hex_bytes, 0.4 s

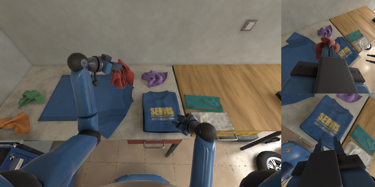R 206 650 322, -21 76 61, 69 -32 65, 36. L -117 432 527, 54 57 62, 76 0 -65, 6. Base. Head 0 52. Camera 1650, 0 78 62, 100 0 0

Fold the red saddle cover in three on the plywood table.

8008008008008008009DC800800800800800800F7C7F63357FA800800
